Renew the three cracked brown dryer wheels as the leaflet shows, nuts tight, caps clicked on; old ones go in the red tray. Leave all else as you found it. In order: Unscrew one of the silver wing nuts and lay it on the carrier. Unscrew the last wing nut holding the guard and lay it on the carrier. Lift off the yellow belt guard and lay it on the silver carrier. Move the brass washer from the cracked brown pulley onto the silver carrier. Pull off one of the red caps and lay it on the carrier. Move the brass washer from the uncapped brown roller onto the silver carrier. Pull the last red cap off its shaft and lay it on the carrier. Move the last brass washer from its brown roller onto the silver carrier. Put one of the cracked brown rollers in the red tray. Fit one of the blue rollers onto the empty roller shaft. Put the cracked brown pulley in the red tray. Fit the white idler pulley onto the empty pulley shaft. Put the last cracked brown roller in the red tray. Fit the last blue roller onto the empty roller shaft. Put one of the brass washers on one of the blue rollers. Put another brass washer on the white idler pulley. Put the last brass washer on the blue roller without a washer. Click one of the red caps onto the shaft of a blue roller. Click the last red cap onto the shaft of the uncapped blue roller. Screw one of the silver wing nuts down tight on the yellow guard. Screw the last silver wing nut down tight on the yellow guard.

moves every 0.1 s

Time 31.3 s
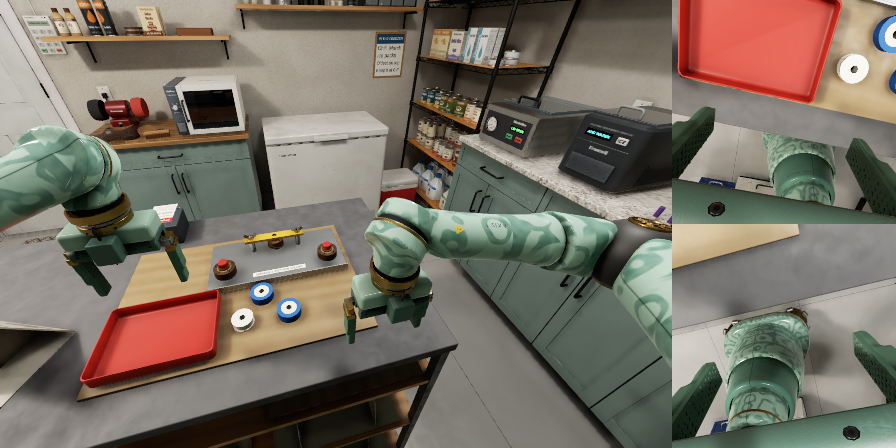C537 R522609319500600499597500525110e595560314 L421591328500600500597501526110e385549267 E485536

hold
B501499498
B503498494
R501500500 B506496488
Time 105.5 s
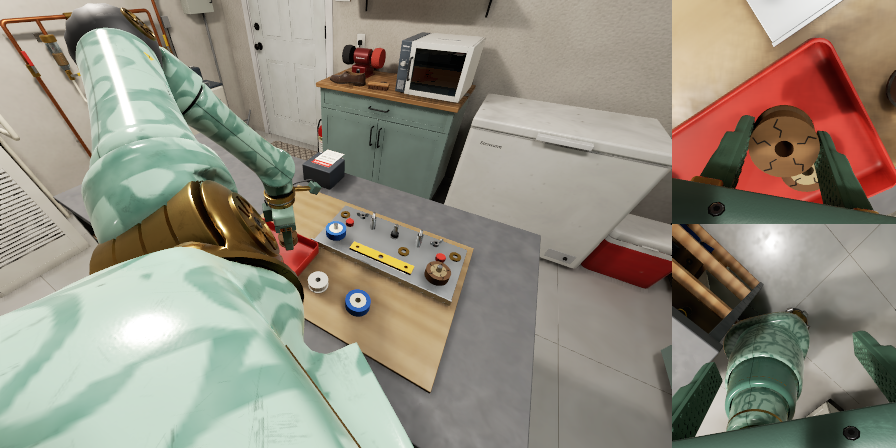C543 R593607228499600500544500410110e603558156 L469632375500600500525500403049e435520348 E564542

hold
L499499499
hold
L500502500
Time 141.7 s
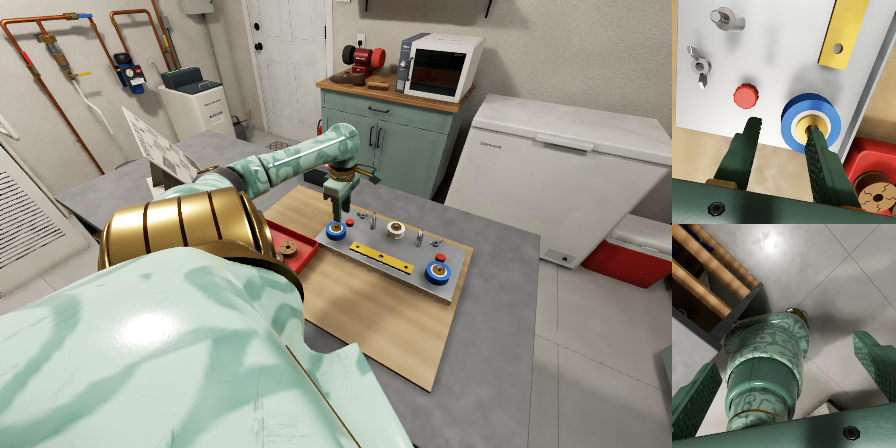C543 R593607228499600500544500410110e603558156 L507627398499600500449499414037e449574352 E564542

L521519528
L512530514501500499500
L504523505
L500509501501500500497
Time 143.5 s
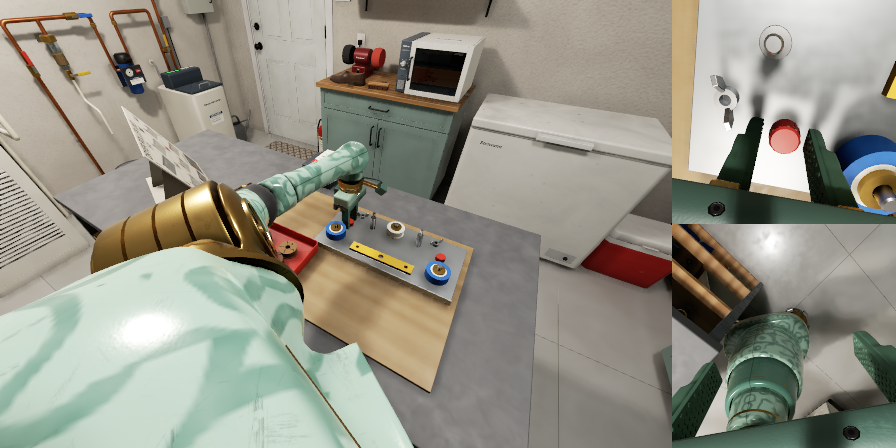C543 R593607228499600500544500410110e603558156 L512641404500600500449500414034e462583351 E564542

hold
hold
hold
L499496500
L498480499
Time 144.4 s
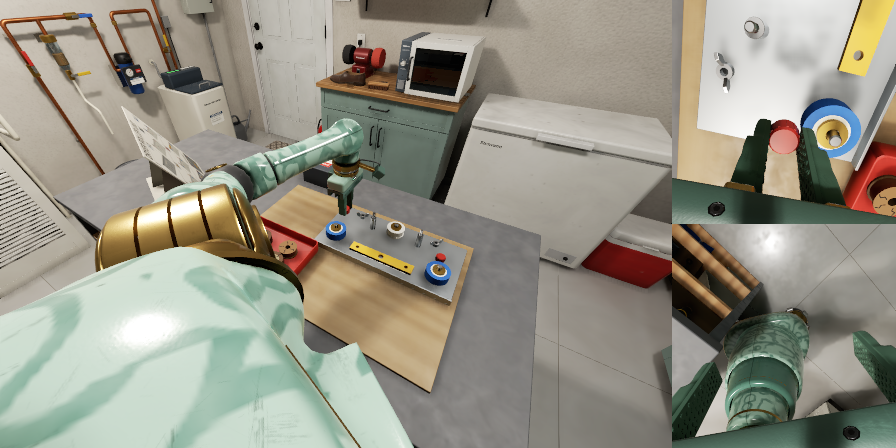C543 R593607228499600500544500410110e603558156 L507623398501600502449502414023e450573353 E564542

L478485469e468492489
L486494481
L495498493
hold
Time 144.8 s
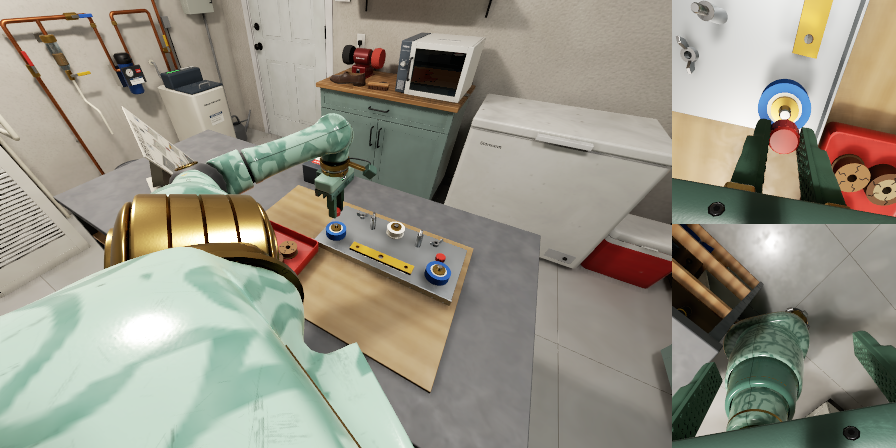C543 R593607228499600500544500410110e603558156 L502619390501600500449501414023e441571349 E564542

hold
L499509499
L499519499
L500519500500500500500
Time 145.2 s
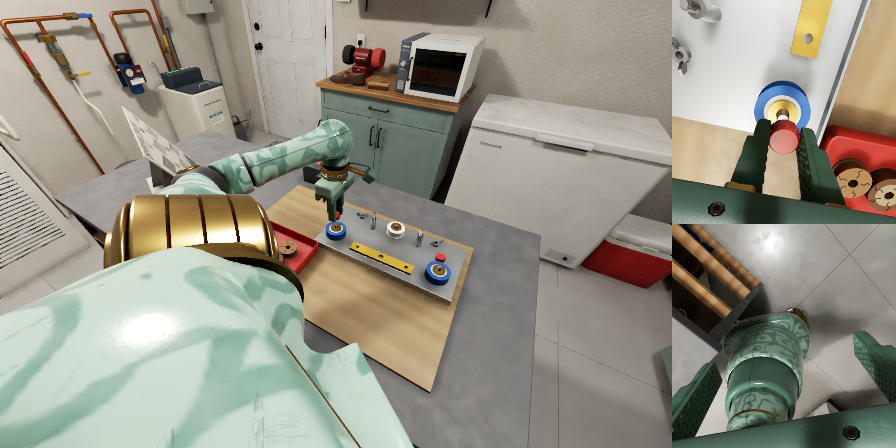C543 R593607228499600500544500410110e603558156 L502622390500600500449500414023e442573349 E564542

L501514500
L501511499
L500511500
L499512500
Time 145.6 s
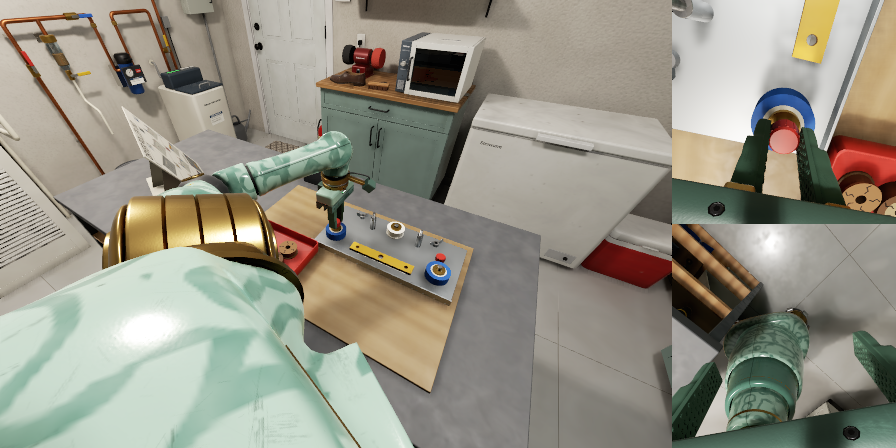C543 R593607228499600500544500410110e603558156 L502629390500600500448500414023e443576348 E564542

L499512500
L500508499
L499507500
L499503500
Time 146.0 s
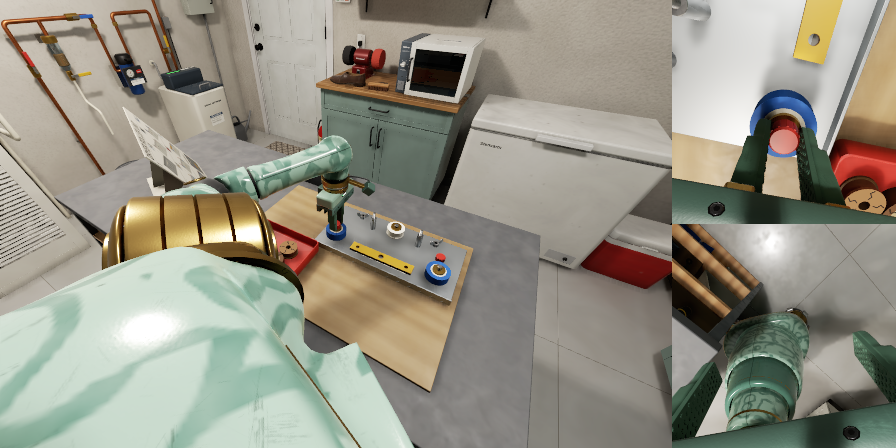C543 R593608228499600500544500410110e603558156 L502631390500600500448501414023e443577348 E564542

L499498500
L500497500
hold
hold
hold
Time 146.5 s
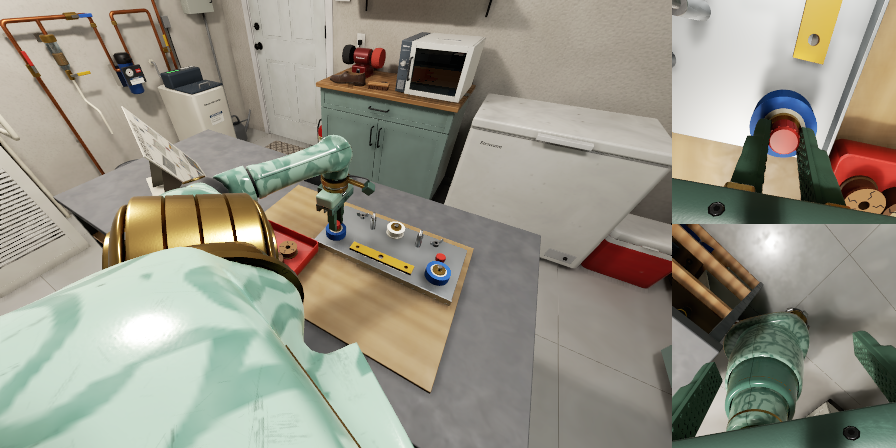C543 R593607228499600500544500410110e603558156 L502630389500600500449500414023e443577347 E564542

L500497500500500500512
hold
hold
hold
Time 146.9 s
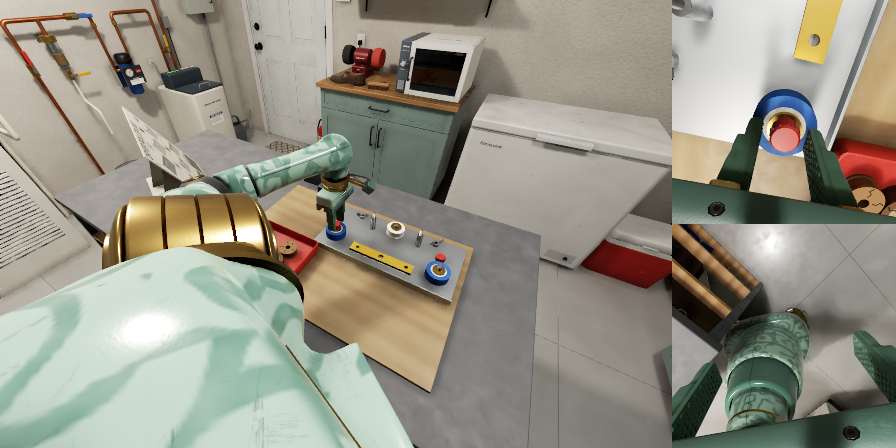C543 R593607228499600500544500410110e603558156 L502630390500600500449500414035e443577347 E564542

L500498499
L505486498e502493505
L512474495e504484510
L528477491e514482515
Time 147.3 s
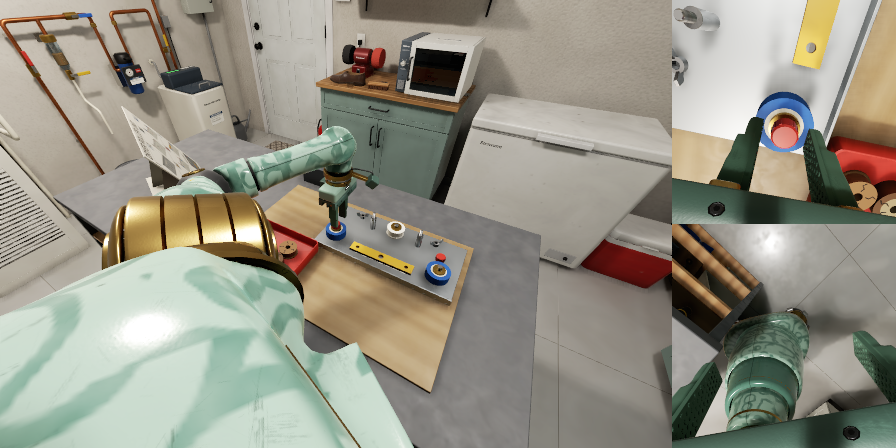C543 R593607228499600500544500410110e603558156 L504624389500600500449500414035e443573349 E564542

L542487487e527488517
L548494485e535501513
L550497485e541514507
L550499484
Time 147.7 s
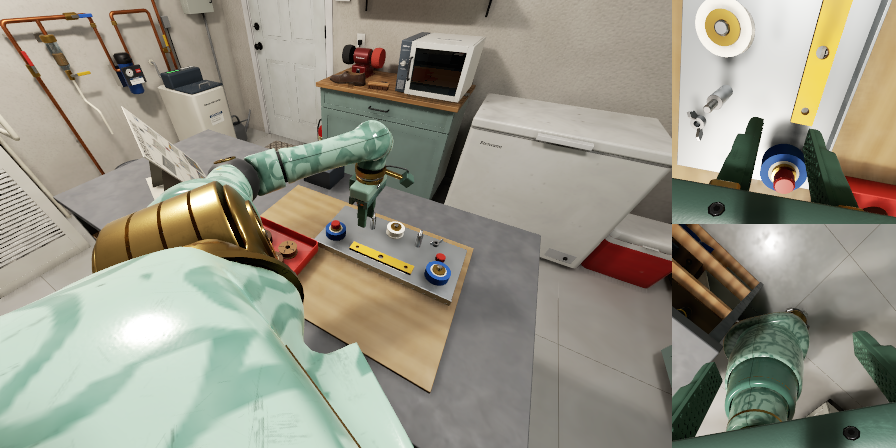C543 R593607228499600500544500410110e603558156 L524620383499600500449500414035e458573355 E564542

L551500483
L551501484
L550503484
L549507484
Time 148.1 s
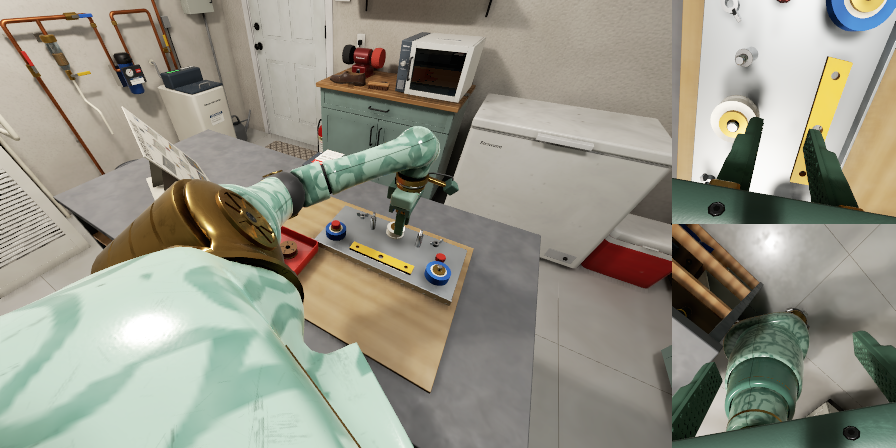C543 R593607228499600500544500410110e603558156 L543621377500600500449500414035e478579354 E564542

L548510485
L547516485e547514482
L542522486e543514479
L531528489e530512482
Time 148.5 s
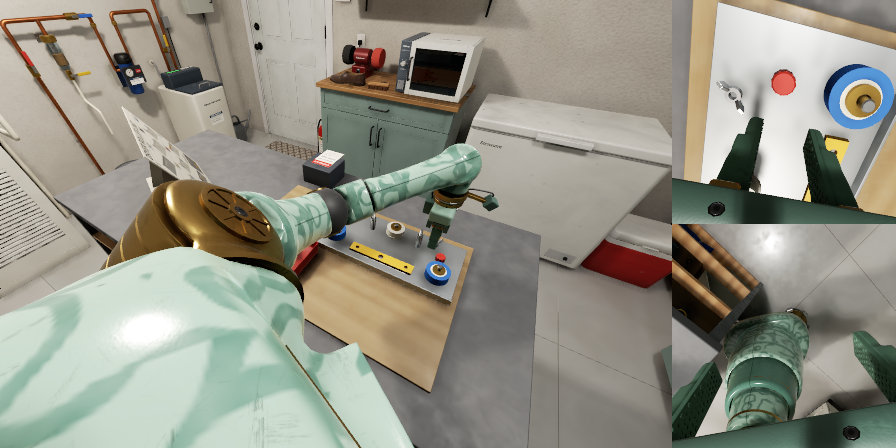C543 R593608228499600500544500410110e603558156 L566628370500600500449499414035e498584347 E564542

L518529493e517510487
L507519497e507507492
Le501503498
L499501500
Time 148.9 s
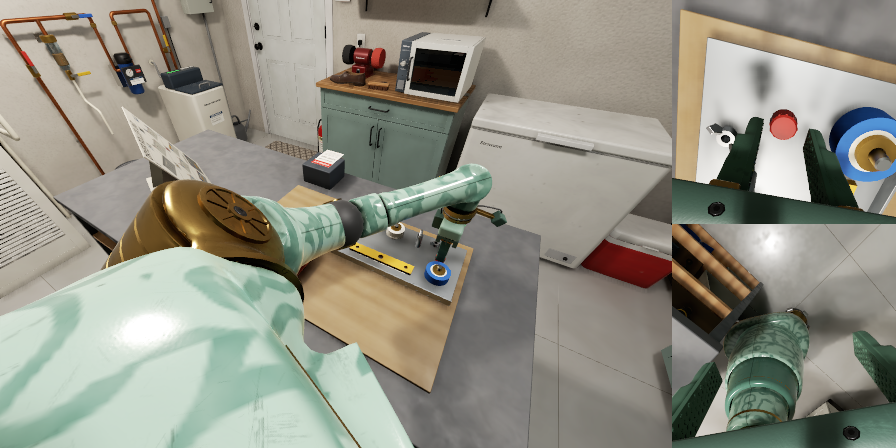C543 R593607228499600500544500410110e603558156 L571636368500600500449500414035e503587343 E564542

L499501500500500500500
hold
hold
L500505500
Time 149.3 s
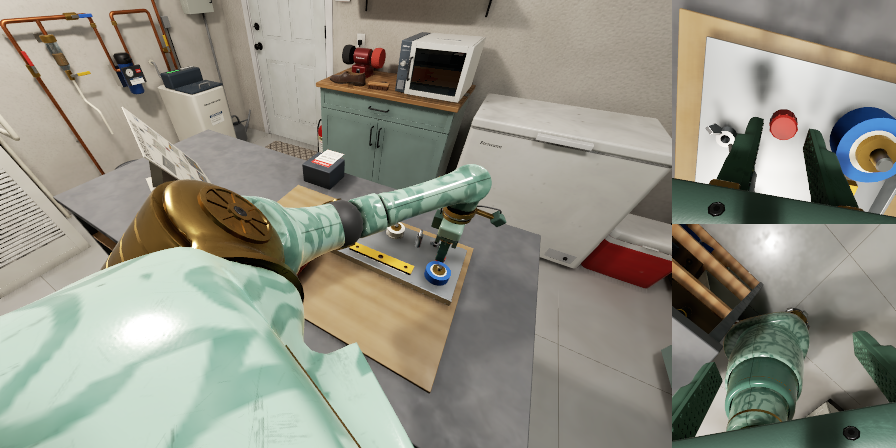C543 R593607228499600500544500410110e603558156 L571636368500600500449500414035e503587343 E564542

L500511500
L500512500
L500508500
L500504499
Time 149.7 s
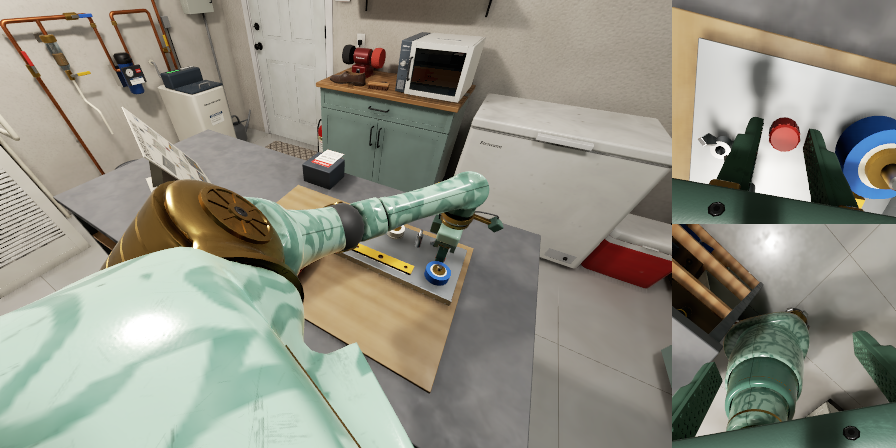C543 R593607228499600500544500410110e603558156 L571641368500600500449500414035e504588342 E564542

hold
hold
L499499500500500500465
hold
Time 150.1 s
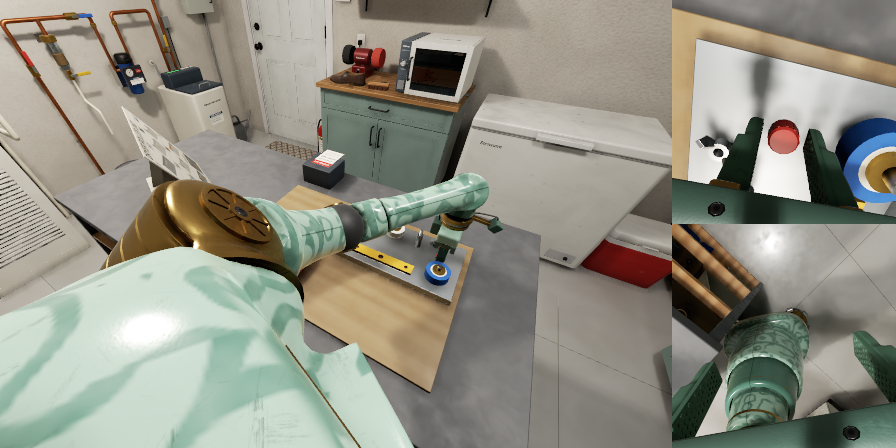C543 R593607228499600500544500410110e603558156 L571641368500600500449500414023e504588342 E564542

hold
hold
L500498500
L499487499
L498473497
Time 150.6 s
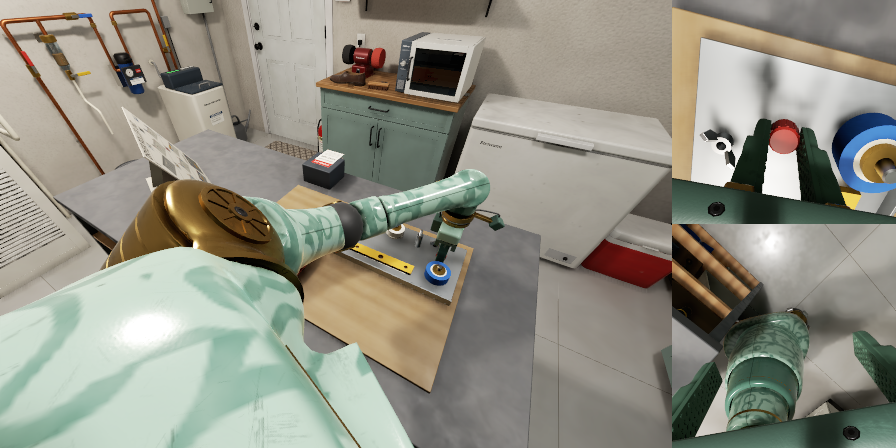C543 R593607228499600500544500410110e603558156 L570637368500600500449500414023e503588343 E564542

L496464493
L494462486
L490466477
L487474471
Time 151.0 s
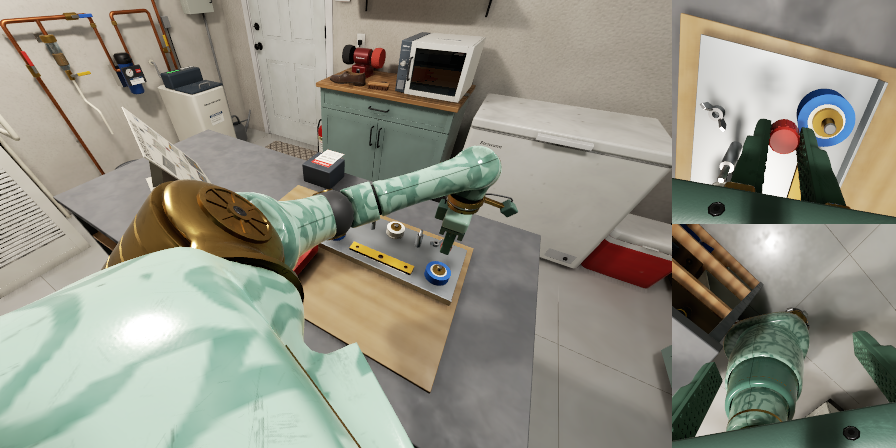C543 R593607228499600500544500410110e603558156 L567622361501600501449501414023e499584347 E564542

L486485470
L488493474
L493498485
hold
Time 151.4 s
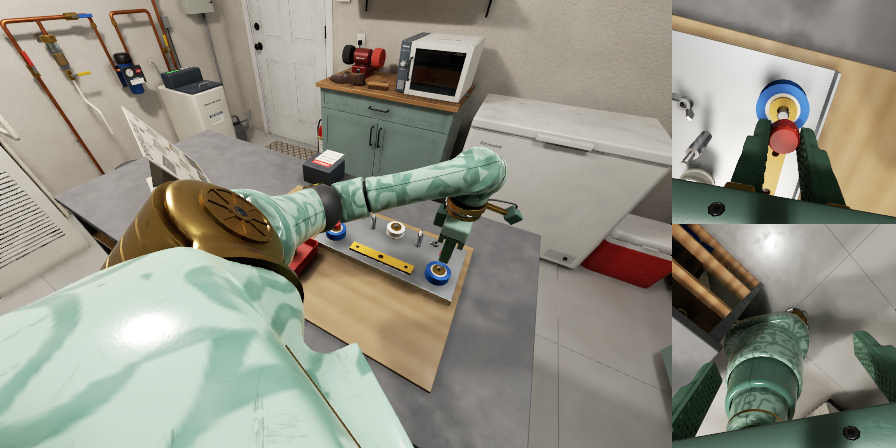C543 R593607228499600500544500410110e603558156 L563620352500600500449500414023e494582350 E564542

hold
L500499499
L500500499
L500509500
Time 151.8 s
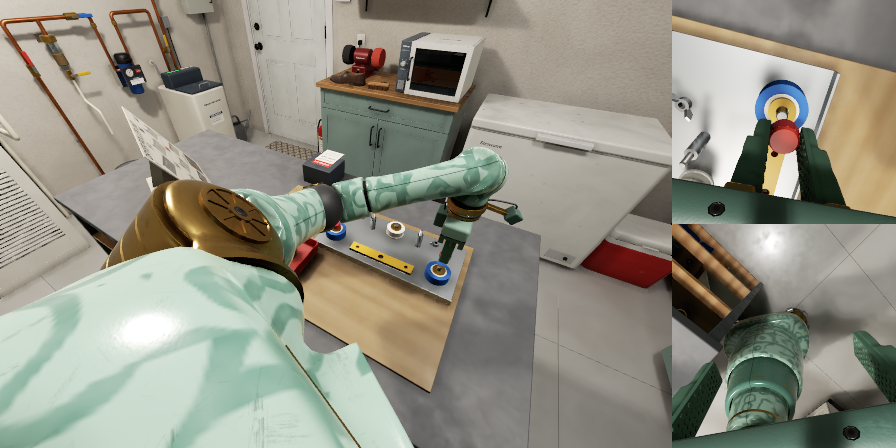C543 R593607228499600500544500410110e603558156 L564620352500600500449500414023e494582350 E564542

L499518501
L499518501e498514492
L500514501
L500511500
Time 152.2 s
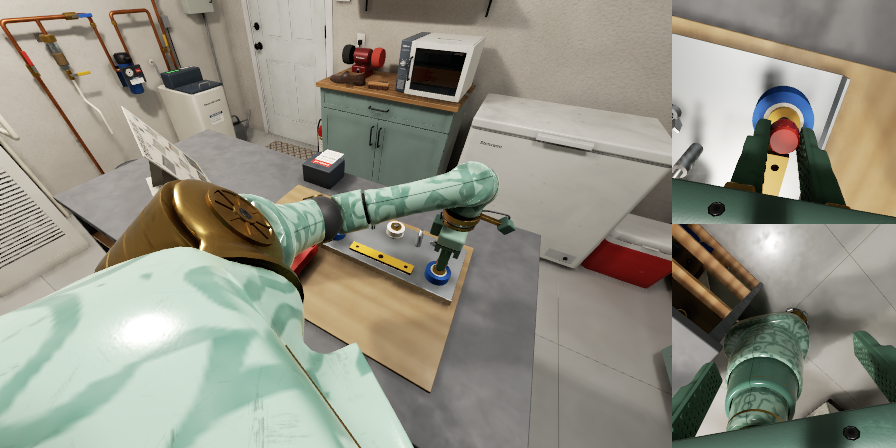C543 R593607228499600500544500410110e603558156 L564627352500600500449500414023e493587347 E564542

L499511500
L499511500
L500511500
L500508500
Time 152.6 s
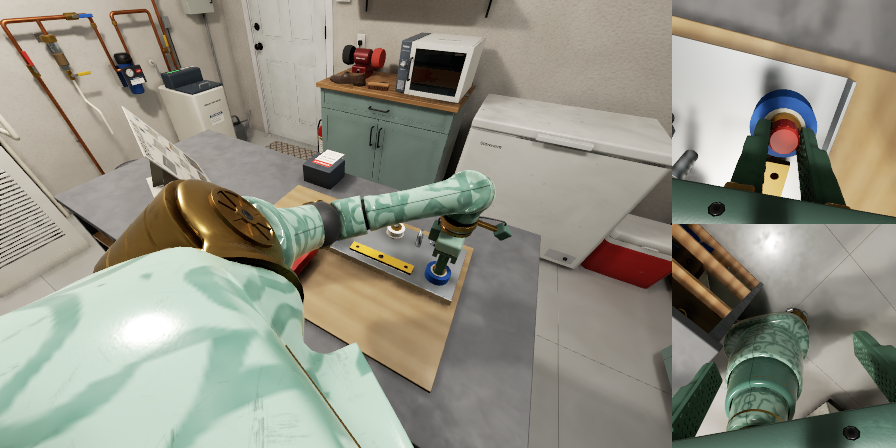C543 R593607228499600500544500410110e603558156 L564631353500600500449500414023e493589346 E564542

L500507500
L500502500
L500498500500501500500
L500497500
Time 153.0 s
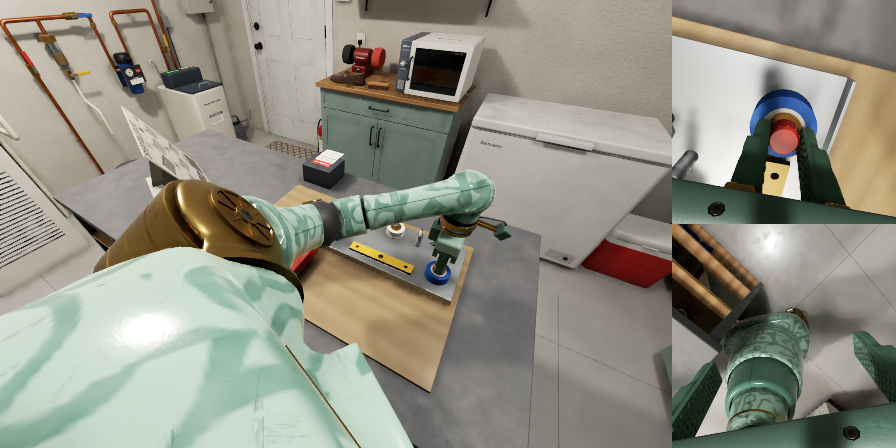C543 R593607228499600500544500410110e603558156 L563631352500600500448500414023e493589346 E564542

hold
hold
hold
L500497500500500500512
hold
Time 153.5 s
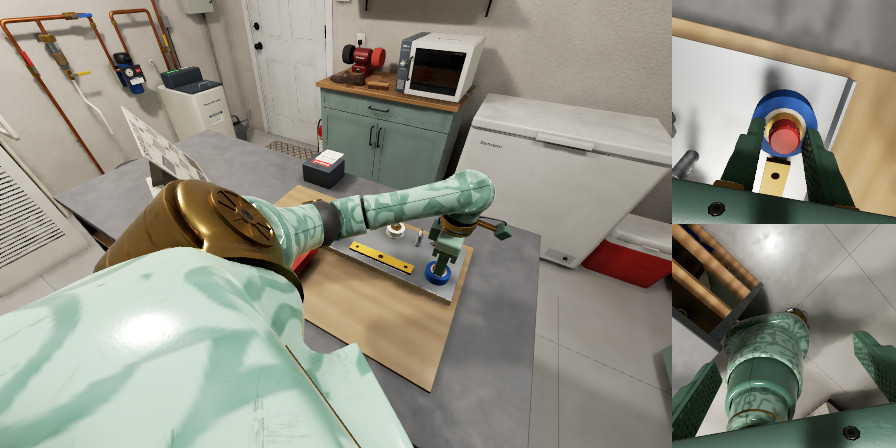C543 R593607228499600500544500410110e603558156 L563630352500600500448501414035e493589346 E564542

hold
L499500499
L498498500
L494489502
L488480506
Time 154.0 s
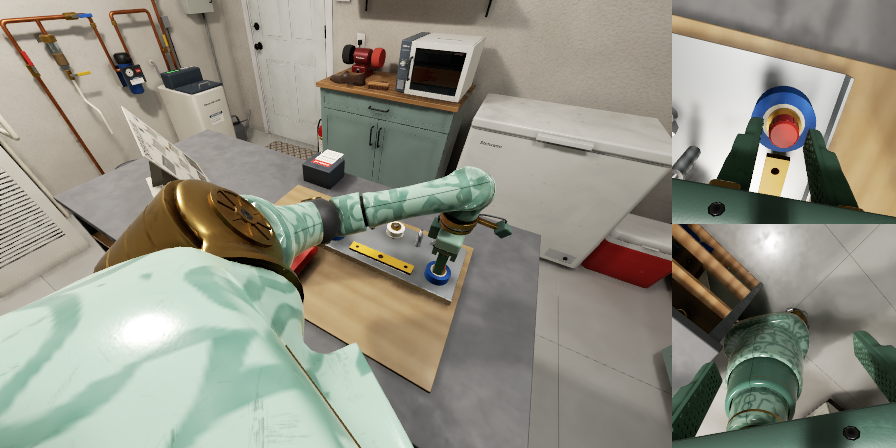C543 R593607228499600500544500410110e603558156 L563629352500600500448500414035e492587347 E564542

L474484513e477490511
L462494520499500500503e464494509
L457502522
L456506522500500500504
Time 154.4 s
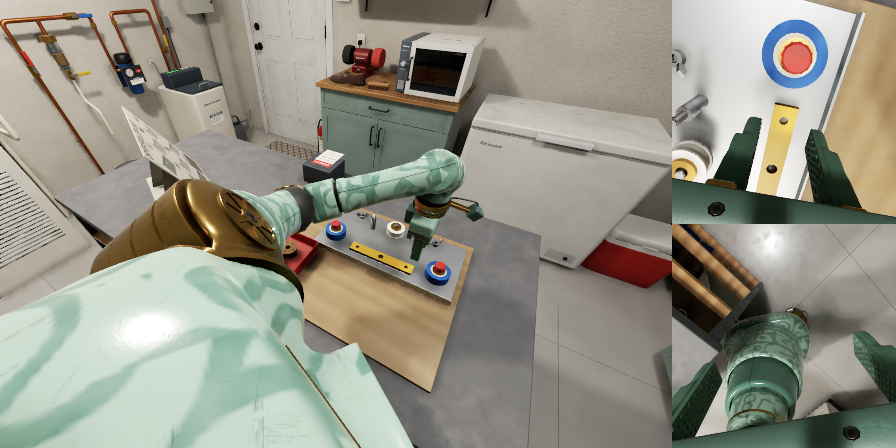C543 R593607228499600500544500410110e603558156 L548624360501600500448500414038e478584351 E564542

L459512522
L463518520
L473524514e477507492
L484525508e489512490
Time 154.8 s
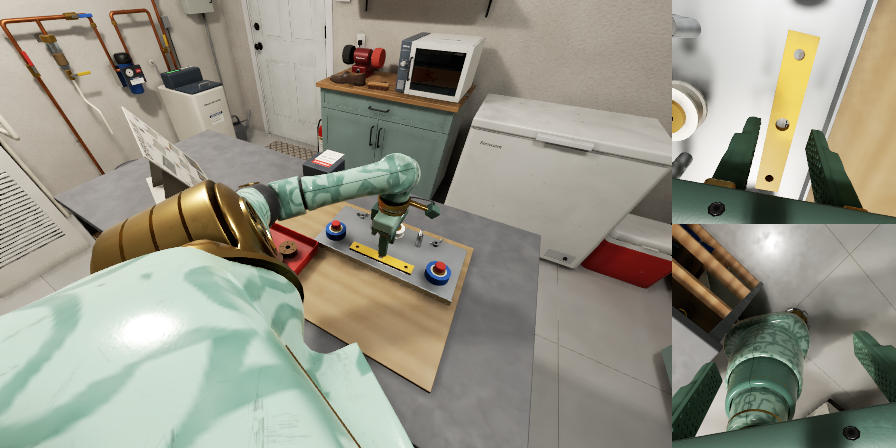C543 R593607228499600500544500410110e603558156 L533632369501600500448500415039e463584350 E564542

L493517502
hold
hold
hold
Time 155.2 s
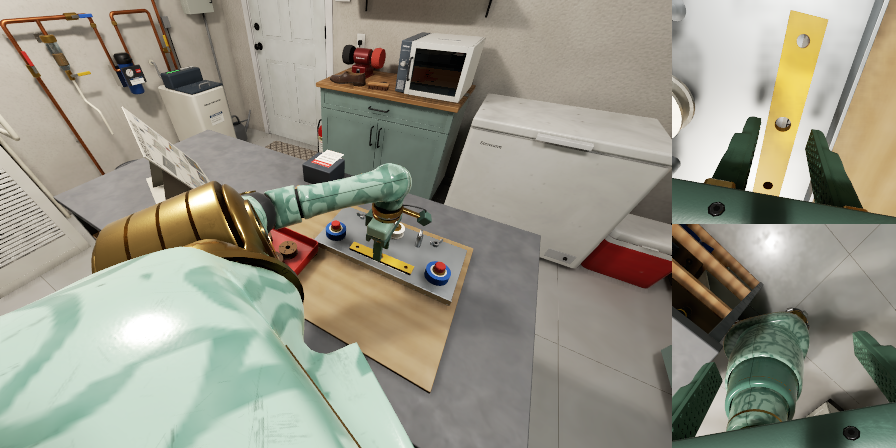C543 R593608228499600500544500410110e603558156 L531636369500600500448500415039e462586349 E564542

L501506500500499500500
L502512500
L501512500
L500509500
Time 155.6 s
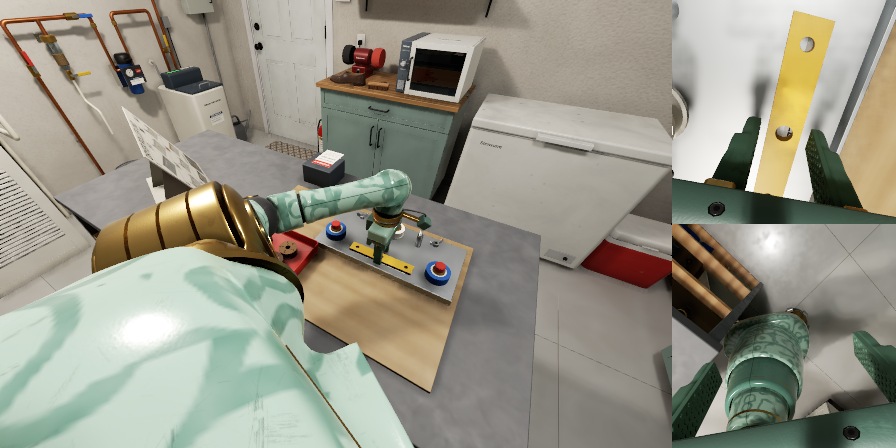C543 R593608228499600500544500410110e603558156 L531640369500600500449500414039e462588347 E564542

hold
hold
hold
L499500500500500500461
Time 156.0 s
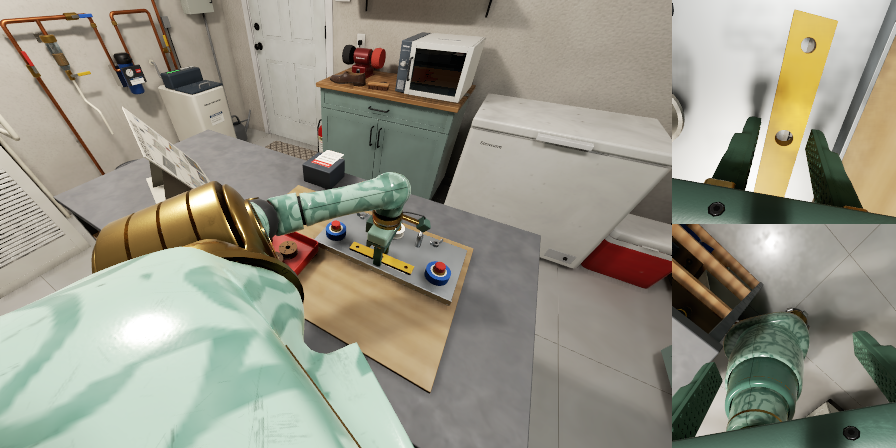C543 R593608228499600500544500410110e603558156 L531642369500600500449500414039e463589347 E564542

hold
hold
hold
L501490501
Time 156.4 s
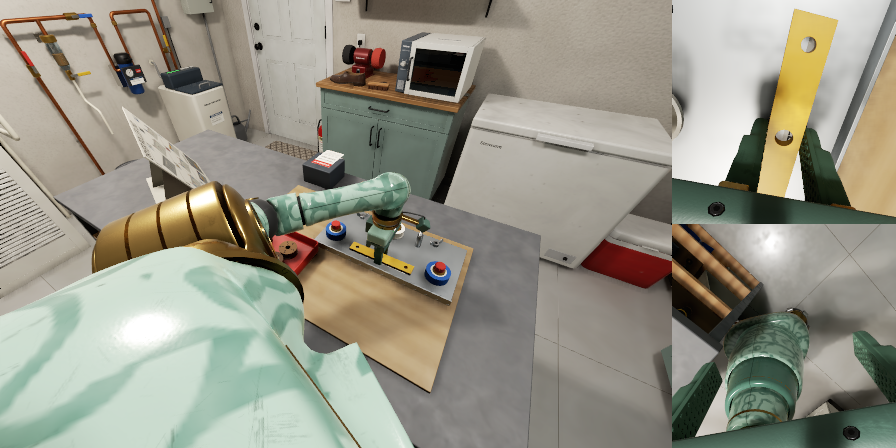C543 R593608228499600500544500410110e603558156 L531641369500600500449500414027e463589347 E564542

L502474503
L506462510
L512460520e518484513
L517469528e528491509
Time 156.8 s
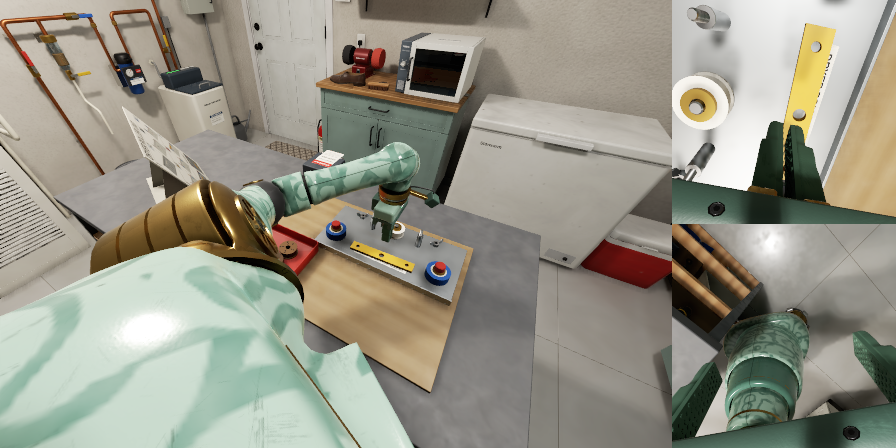C543 R593608228499600500544500410110e603558156 L535626376500600500449500414000e466582352 E564542

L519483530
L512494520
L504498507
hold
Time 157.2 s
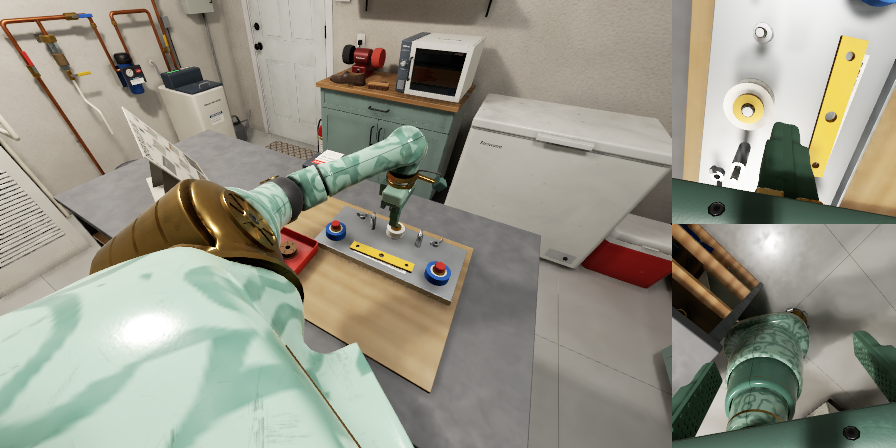C543 R593608228499600500544500410110e603558156 L540623383500600500449500414000e475581353 E564542

hold
hold
L492513487500500500521
L483526473500500500540
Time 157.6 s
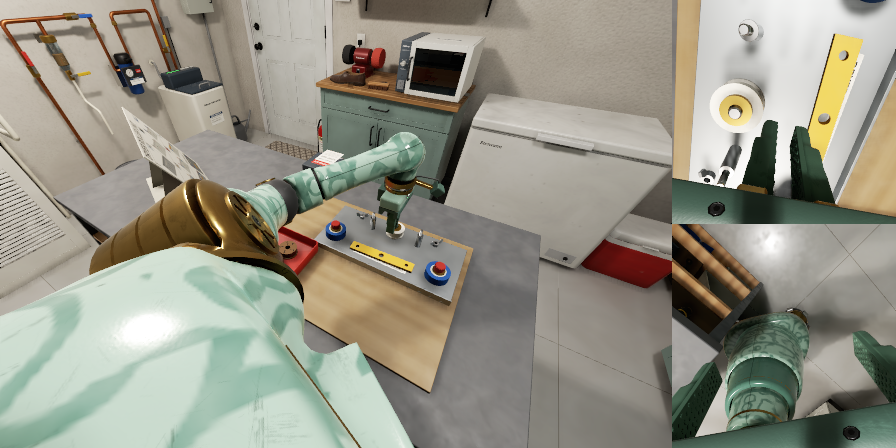C543 R593608228499600500544500410110e602558156 L537627379500600500449500414028e472582353 E564542

L480530469
L482526472
L490516483
L496505494
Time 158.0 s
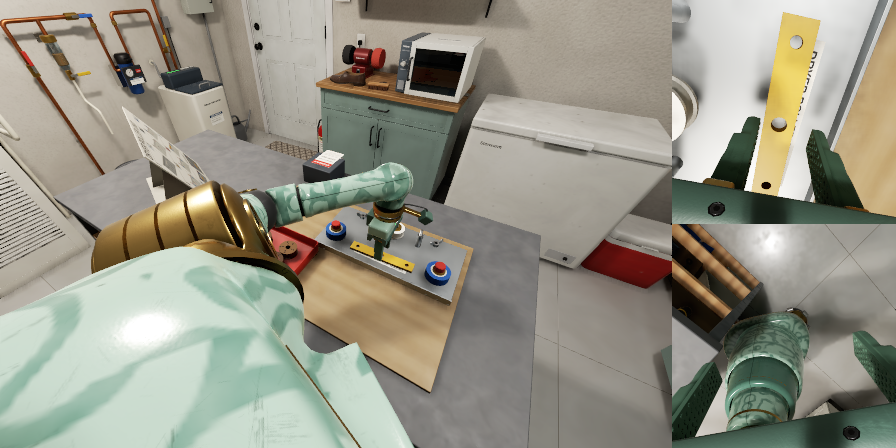C543 R593608228499600500544500410110e603558156 L531636370500600500449500414040e462585349 E564542

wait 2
L500500500
hold
L501503501500499500500
L501510503500497501500e505509495
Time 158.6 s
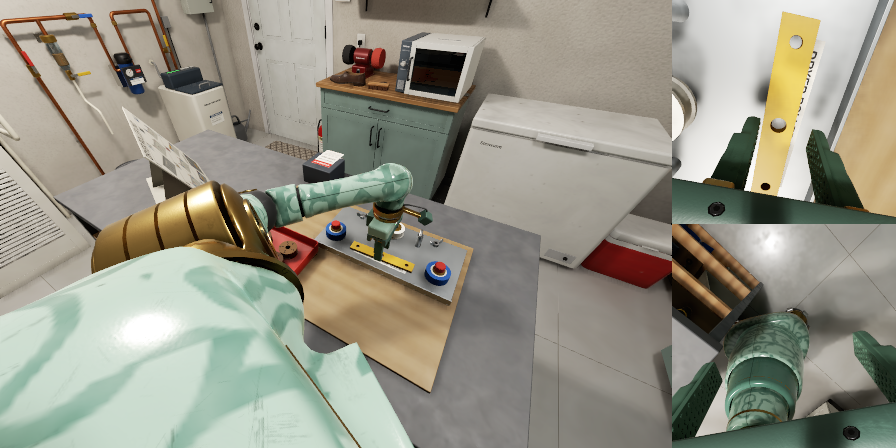C543 R593608228499600500544500410110e603558156 L532637370500600500449500414040e462585349 E564542

L501513503
L501511502
L500506501
L499502500
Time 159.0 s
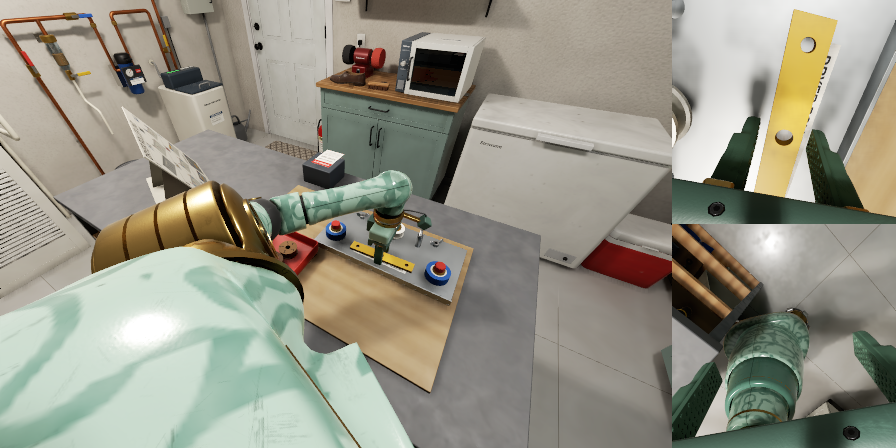C543 R593607228499600500544500410110e603558156 L532642371499600500451499413040e464589347 E564542

hold
hold
L500500500500499499460
hold
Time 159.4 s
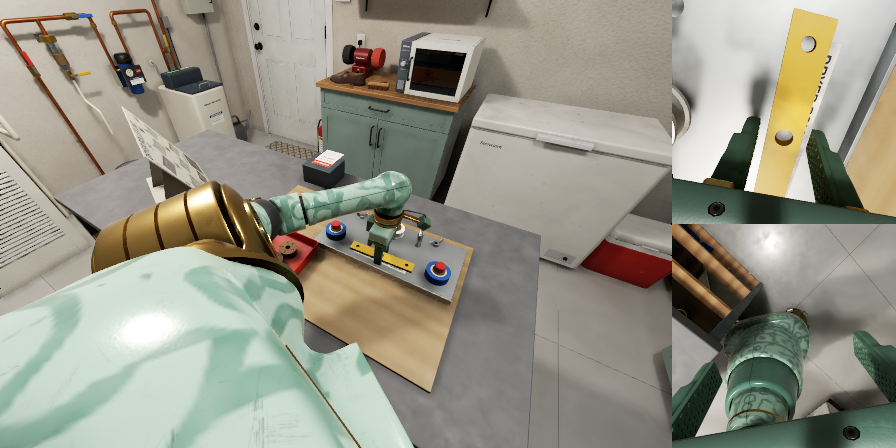C543 R593608228499600500544500410110e603558156 L532642371500600500451500413028e464589347 E564542

L500499500500500500500
hold
L501490500
L501474502500501500500
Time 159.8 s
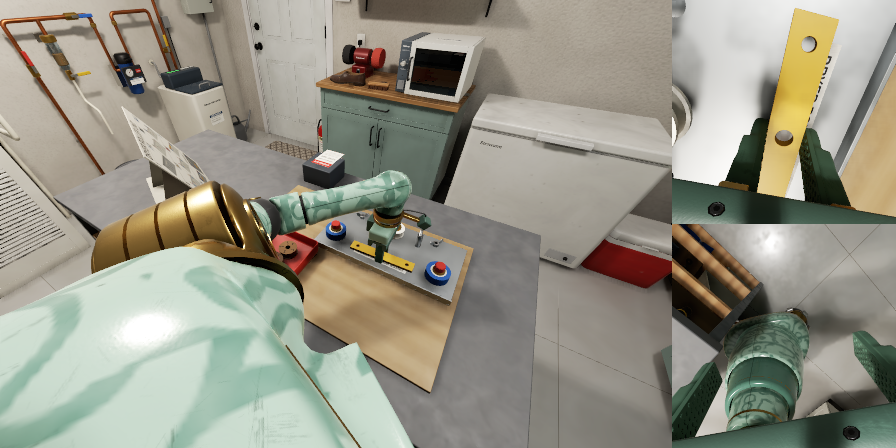C543 R593608228499600500544500410110e603558156 L532641371500600500451500413027e464588348 E564542

L505463509500502500500
L512460518500502500500
L516468526
L518481529500501500500e529497504
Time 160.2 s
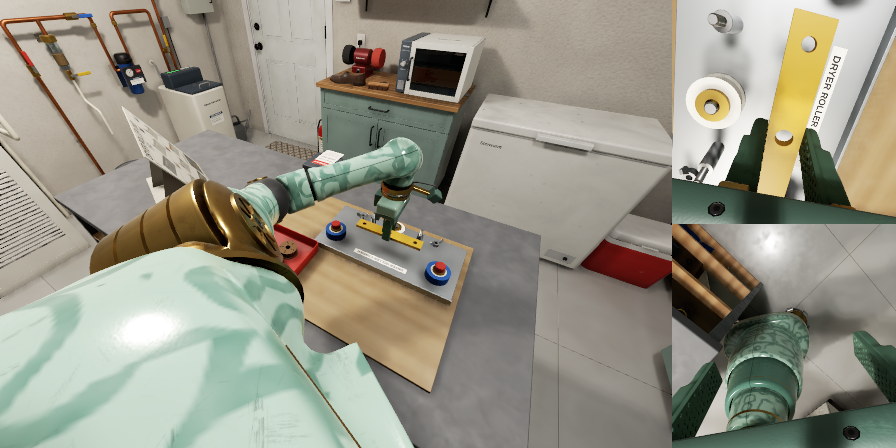C543 R593607228499600500544500410110e603558156 L536626376500600500450500414027e470580353 E564542

L514491522
L507497509501501500500
L501499501
hold
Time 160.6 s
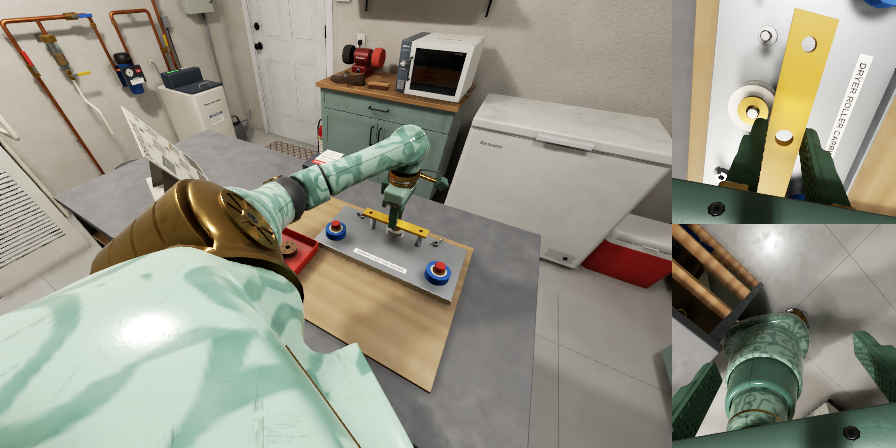C543 R593607228499600500544500410110e603558156 L540623384499600500448500414027e476581353 E564542

hold
hold
hold
L499500501
hold
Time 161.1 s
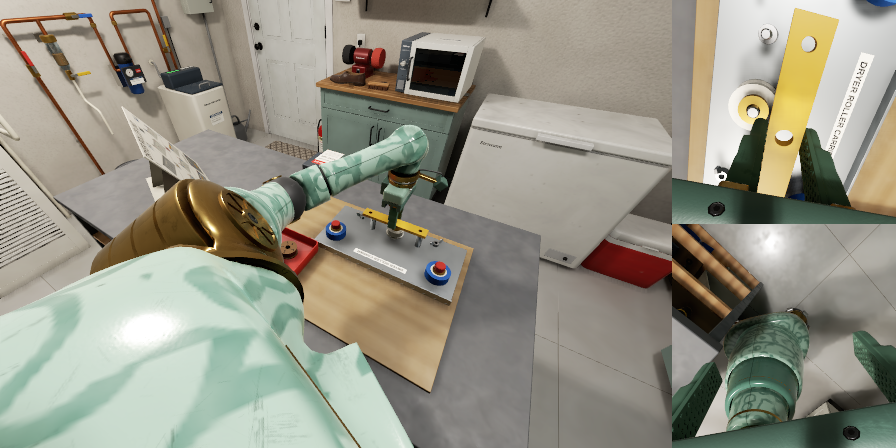C543 R593607228499600500544500410110e603558156 L540623384499600500448500414027e476581353 E564542

hold
hold
L506501511
L512503521
L510503516
